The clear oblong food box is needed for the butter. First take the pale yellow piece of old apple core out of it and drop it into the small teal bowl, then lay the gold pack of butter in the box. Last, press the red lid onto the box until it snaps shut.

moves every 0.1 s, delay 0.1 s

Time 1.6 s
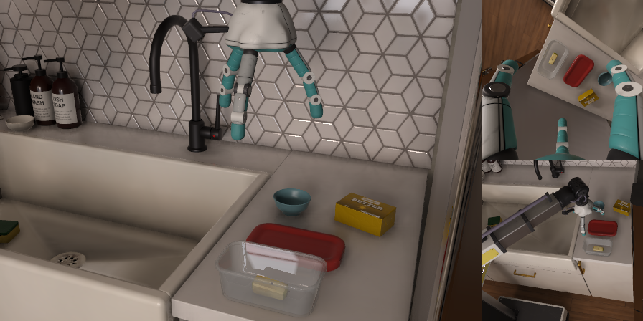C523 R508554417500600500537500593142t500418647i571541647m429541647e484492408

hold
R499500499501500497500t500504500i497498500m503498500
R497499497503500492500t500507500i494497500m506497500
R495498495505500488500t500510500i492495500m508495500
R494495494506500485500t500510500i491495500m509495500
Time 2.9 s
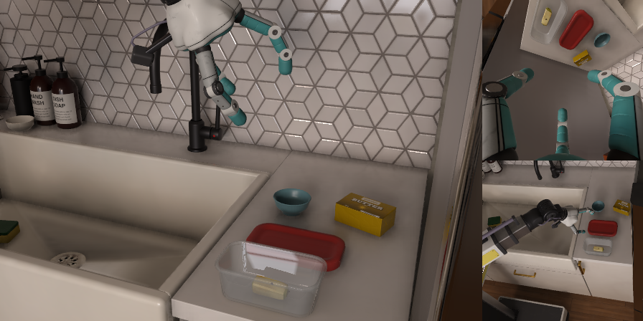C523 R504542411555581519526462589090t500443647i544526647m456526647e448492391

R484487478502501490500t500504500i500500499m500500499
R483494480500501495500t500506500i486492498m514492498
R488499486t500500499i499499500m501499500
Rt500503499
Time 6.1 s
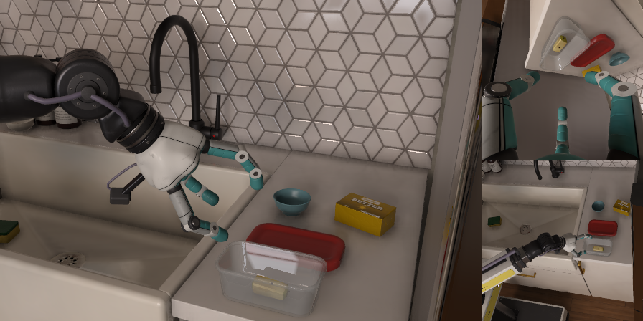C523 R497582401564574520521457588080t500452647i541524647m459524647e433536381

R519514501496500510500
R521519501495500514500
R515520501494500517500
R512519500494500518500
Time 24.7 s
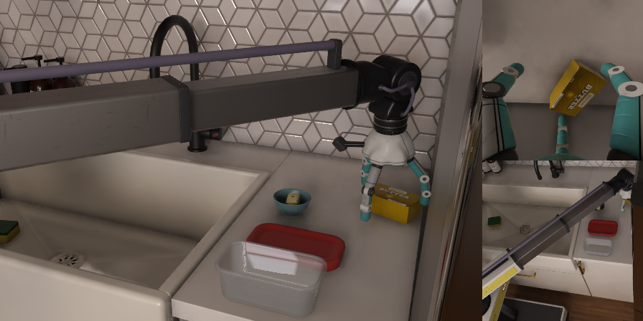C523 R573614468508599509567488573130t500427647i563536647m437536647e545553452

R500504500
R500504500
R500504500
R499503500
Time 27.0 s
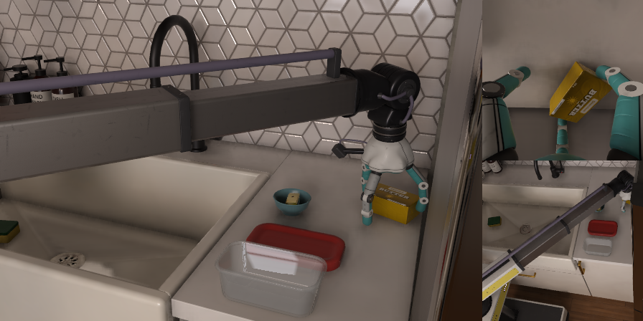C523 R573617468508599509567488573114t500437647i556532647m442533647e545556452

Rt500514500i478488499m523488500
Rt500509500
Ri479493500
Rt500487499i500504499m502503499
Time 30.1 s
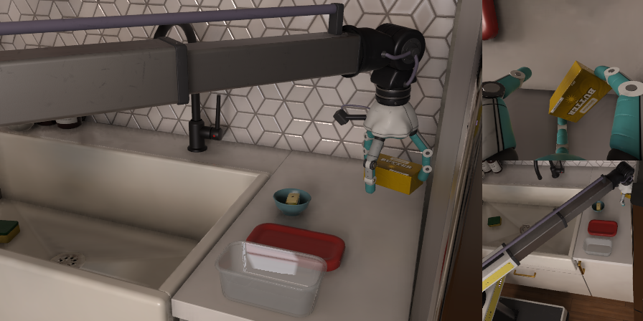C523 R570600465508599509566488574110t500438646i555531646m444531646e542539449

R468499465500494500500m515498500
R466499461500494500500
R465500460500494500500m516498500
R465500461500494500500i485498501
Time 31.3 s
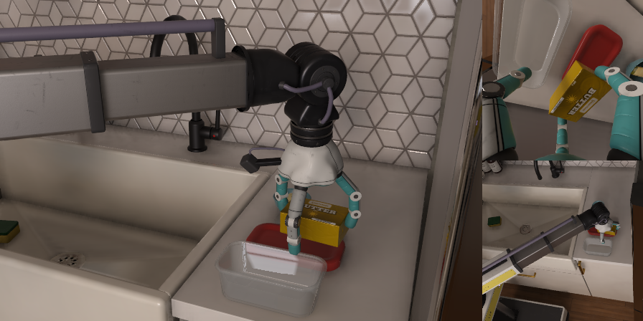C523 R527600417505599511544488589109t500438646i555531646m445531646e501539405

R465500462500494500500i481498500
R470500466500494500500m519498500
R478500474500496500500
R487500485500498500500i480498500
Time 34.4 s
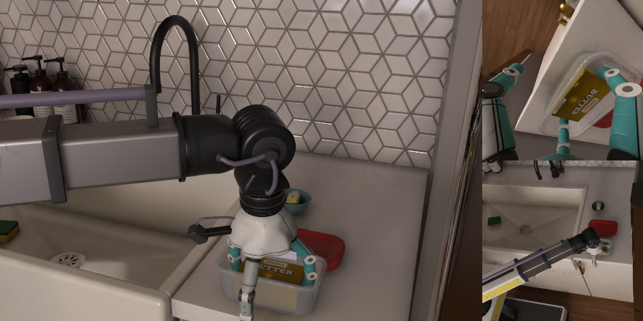C523 R510616400504599512535488593121t500427646i556536648m444536648e483555387

Ri495501500m505500500
Ri496501500m504500500
Ri498501500m502500500
Ri499501500m501500500
Ri500501500m500501500
Ri501501500m499501500
Ri502501499m498501499
Ri502501499m498501499
Ri504500499m496500499
hold
Ri503499499
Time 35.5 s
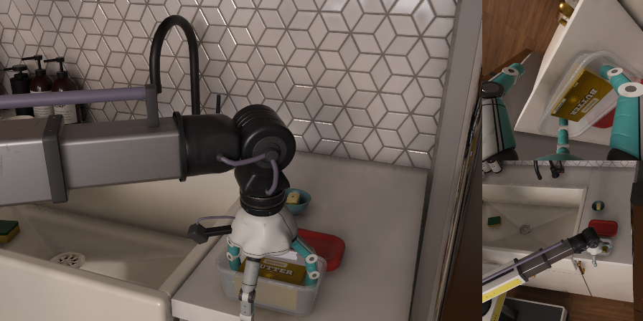C523 R510616400504599511535488593126t500427646i560537647m440536647e483555387

Rm498500500
R500497500i501500500e500497500
R500489500e500490500
R500481499e500482500
R500476499e500478500
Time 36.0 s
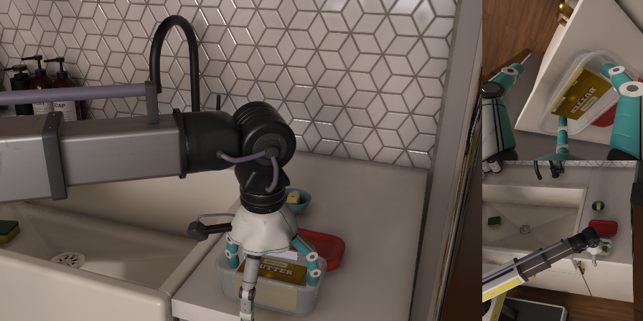C523 R510613400504599511535488593129t500427646i563536647m437536647e483551387

R500475500e500478500
R500478500e500478501
R500485500e500485501
hold
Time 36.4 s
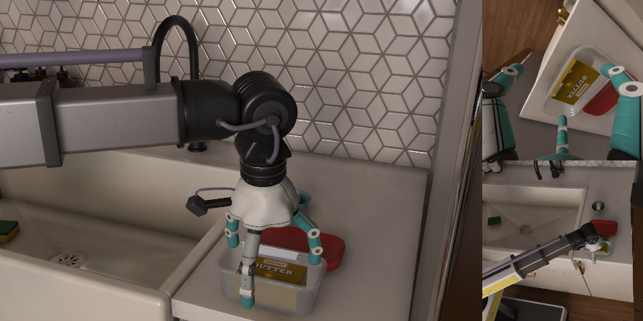C523 R510604400504599511535488593129t500427646i563536647m437536647e483543387

hold
hold
hold
R501499502501497495500i501500500
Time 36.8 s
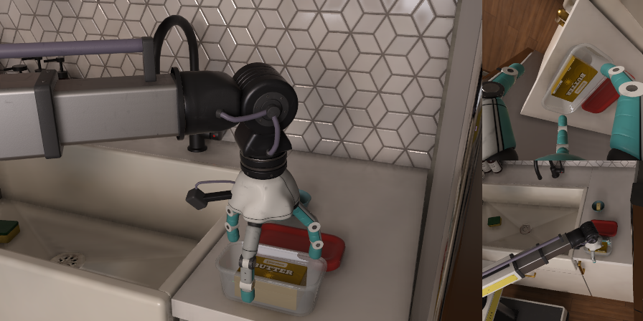C523 R510603400504599511535488593129t500427646i563536647m437536647e483542387

R502498505502494490500
R502496507502493487500
R503494507502492485500
R504493507502491484500
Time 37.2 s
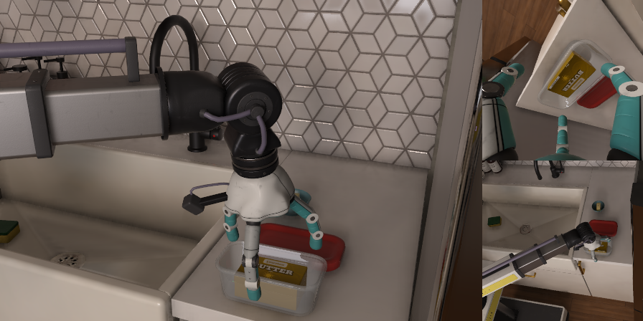C523 R511602402515598514526482595129t500427646i563536647m437536647e477542387

R504491508501491484500
R504489509501491484500
R504487509501490483500
R504486509500490484500
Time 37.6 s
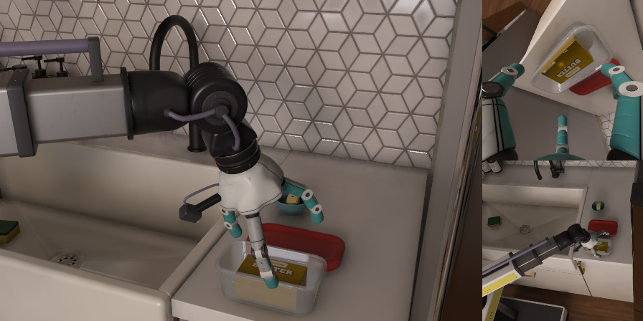C523 R514598405536591519508477597129t500427646i563536647m437536647e467542387

R504486509499491484500
R505485510498491484500
R505484510497490485500
R506485511496489485500
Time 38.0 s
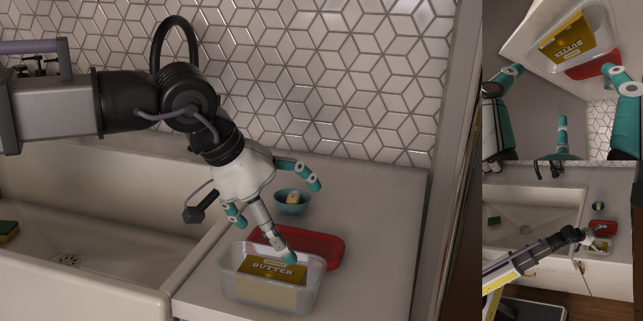C523 R517591410555580524485480597129t500427646i563536647m437536647e458542388

R507486512495489486500
R507489513494488488500
R508491514492488490500
R509496515490488493500
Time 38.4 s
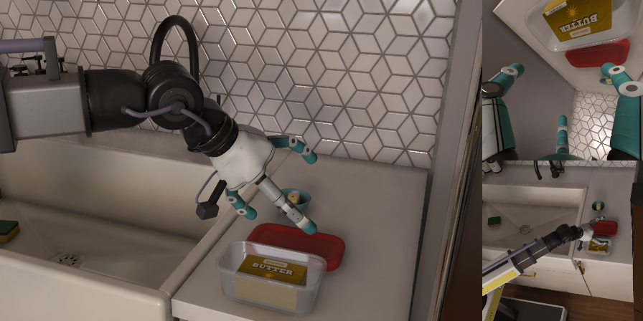C523 R520585416565570529466494594129t500427646i563536647m437536647e456542391

R508502515488487496500
R508507514487487500500
R509511513487488503500
R508513513487488505500
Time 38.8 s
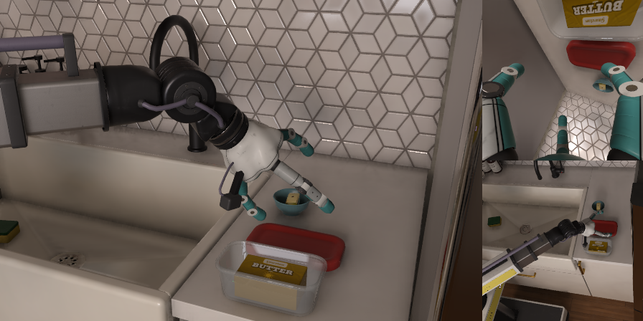C523 R523586421564572528450510586129t500427646i563536647m437536647e460542396

R507515513487489507500
R507515512488489509500
R508515511488489510500
R507515510489490510500
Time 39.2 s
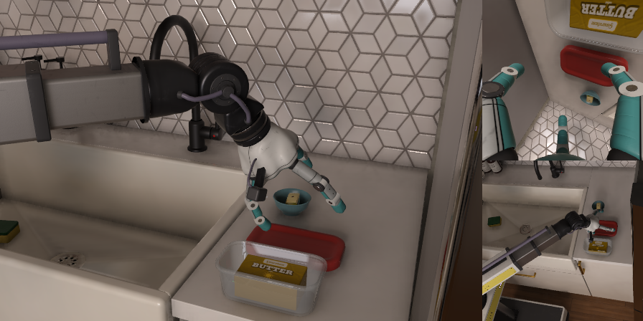C523 R526593427551583523435520573129t500427646i564536647m437536647e471542404

R506514509489490511500
R506513509490490512500
R507511510490490512500
R507509510491490513500
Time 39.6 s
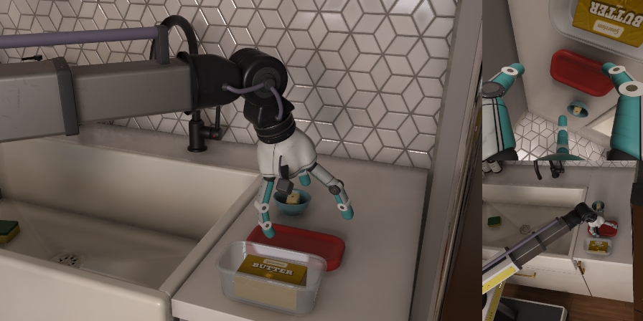C523 R529599431533593516421518559129t500427646i564536647m437536647e485542412

R506507509491490513500
R506506508492490513500
R506504508492490513500
R505502507494492511500
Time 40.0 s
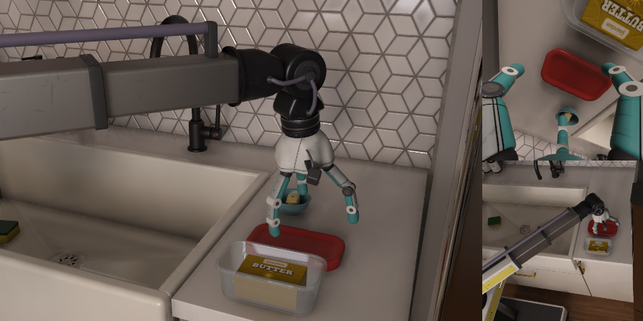C523 R531603435513599506411509544129t500427646i564536647m437536647e500542421

R504501505496495508500
R501500502498497504500
R500500501499499502500
hold
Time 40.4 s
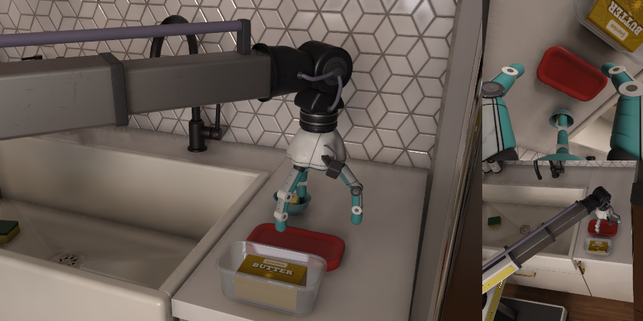C523 R533603437500600500407500536129t500427646i564536647m437536647e509542427

hold
hold
R500504500e499505500
R501512500e500513500
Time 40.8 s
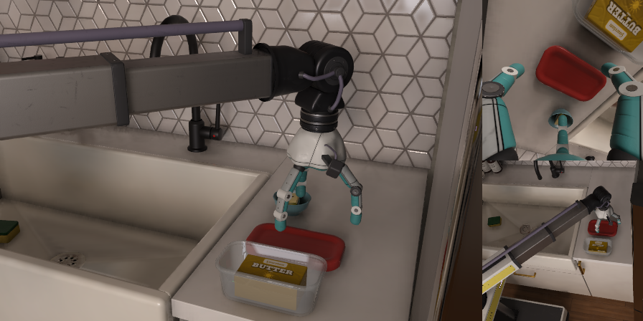C523 R532603437500600500407500536129t500427646i564536647m437536647e509542427

R501521500e500519500
R500526500e499522500
R500529500e499522500
R500528500e499522500
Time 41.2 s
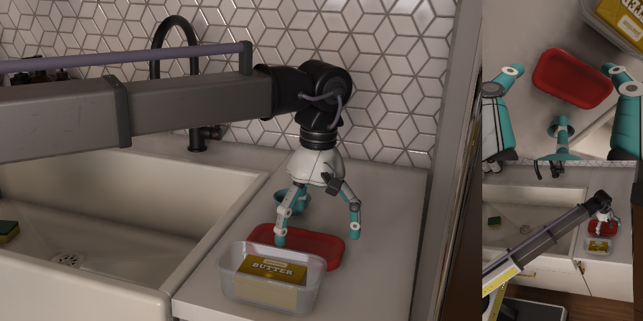C523 R532612437500600500407500536129t500427646i564536647m437536647e509549427

R500526500e499522500
R500521499e499521500
R500512499
hold
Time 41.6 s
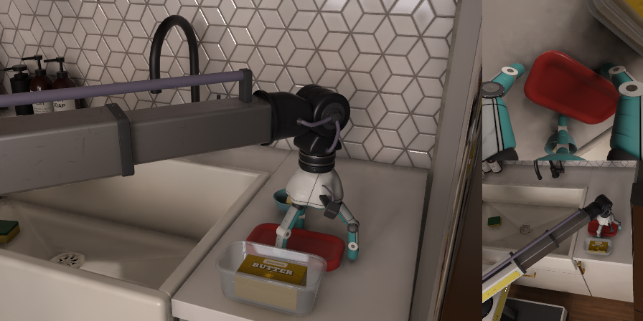C523 R533621437500600500407500536129t500427646i564536647m437536647e509559427

hold
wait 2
Rt500503500i497499500m502499500
Rt500507500i494497500m505497500
Rt500510500i492496500m508495500
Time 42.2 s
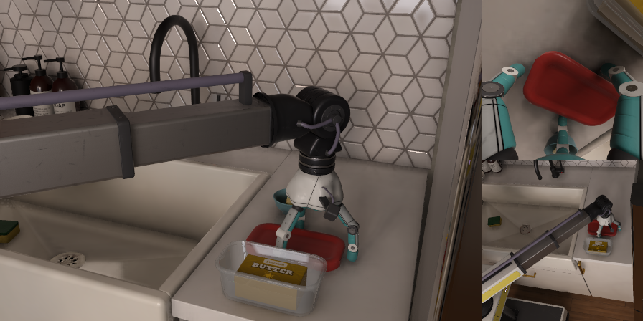C523 R533621437500600500407500536126t500429646i562536647m438536647e509560427

Rt500510500i491495500m509495500
Rt500507500i496498500m504498500
Rt500500501i499500500m501500500
Ri492495501m508495501
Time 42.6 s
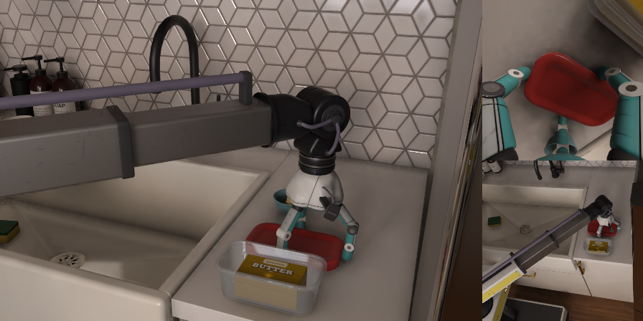C523 R533621436500600500407500536111t500438646i556532646m444532647e509560427

Rt500506502i483490501m517490501
Rt500512501i477487500m523487500
R500500500i478490500m522490500
R500500500500500500500t500513500
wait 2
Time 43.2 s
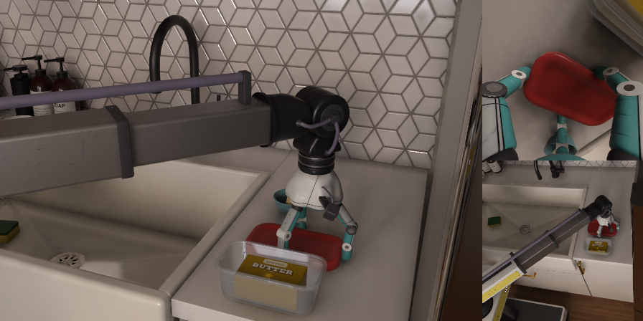C523 R532621436500600500407500536107t500438647i554530647m446529647e509560427

hold
R499500501
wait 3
R500498500
R500492500e499492500
R499484500e499484500
R499476500e499480500
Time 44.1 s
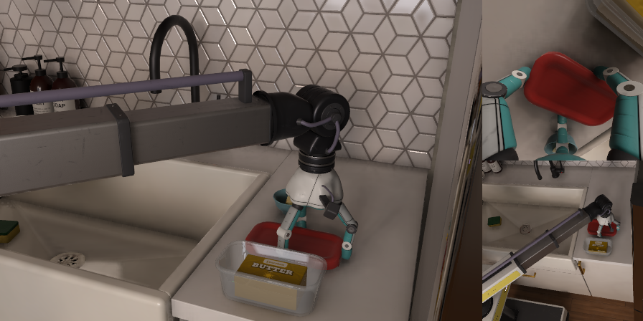C523 R532620437500600500407500536107t500438647i554530647m446530647e509558427

R500472500e500478500
R500471500e500478500
R500471500e500478500
R500473500e500478500
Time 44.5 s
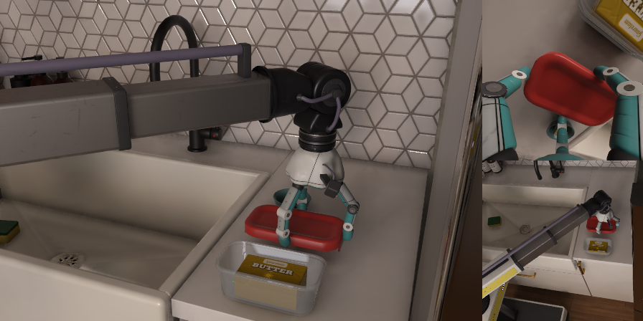C523 R532610437500600500407500536107t500439647i554530647m446530647e509549427

R500478500e500478500
R500487500e500487500
R500496500
hold
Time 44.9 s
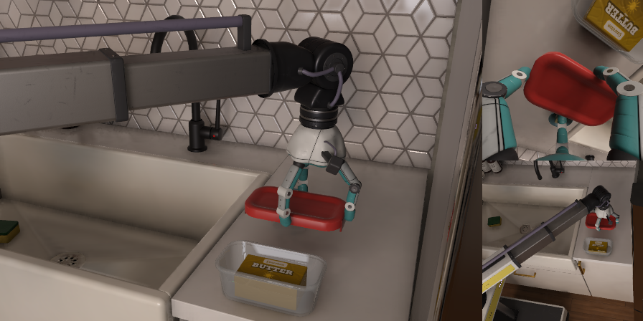C523 R532602437500600500407500536107t500439647i554530647m446530647e509540427

hold
hold
R494500486501500499500t500511500i477491499m522491499
R488500470502500498500
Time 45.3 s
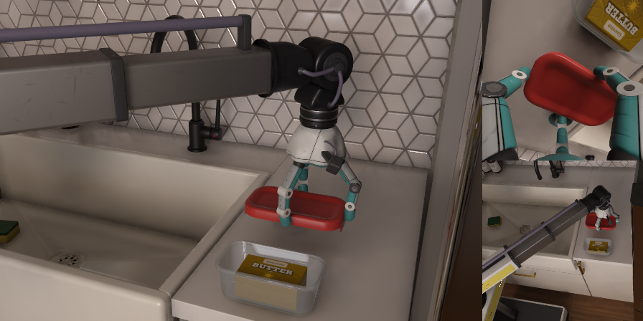C523 R532602436500600500407500536107t500439647i554530647m446530647e509540427

R482499459502500498500
R481500455502500497500
R481500453503500497500
R480499453503500497500
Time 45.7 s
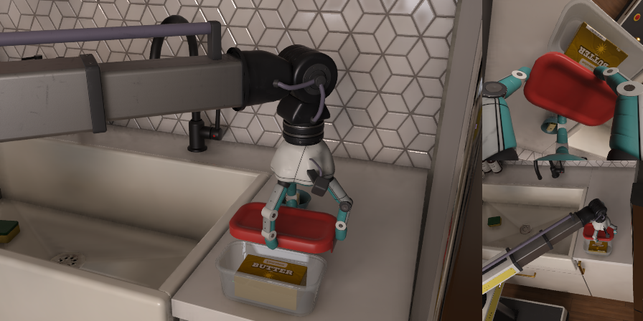C523 R524602419504600504407503536107t500439647i554530647m446530647e500540411

R484499462
R489499474501500498500
R495500487
R498499495
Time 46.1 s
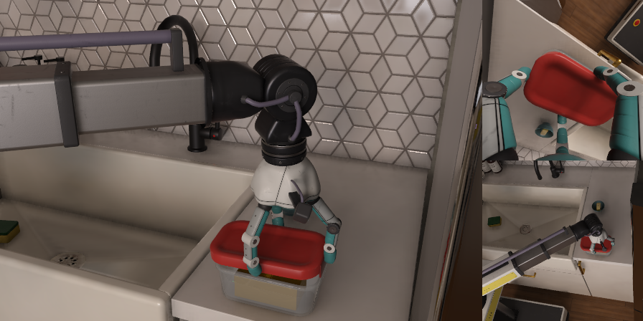C523 R518602404508599507407505536107t500439647i554530647m446530647e490540395

hold
hold
hold
R500501500
hold
